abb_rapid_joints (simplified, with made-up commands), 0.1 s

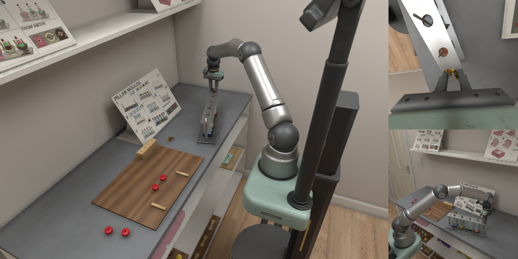R joints 46 46 6 65 -4 69 53, 512 -446 974, 0 0 -100, 100 -7 0, 25. Torso joints 508. Camera -29 874 1671, 38 -73 -57, -90 -43 -5
MoveAbsJ [46.5,46.4,5.8,65.1,-4.4,68.8,53.0], v10, fine, tool0;
g_MoveTo 25.1;
Set_torso [508.1];

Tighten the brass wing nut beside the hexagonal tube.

MoveAbsJ [46.4,46.5,5.6,64.8,-4.2,69.0,53.8], v20, fine, tool0;
g_MoveTo 32.1;
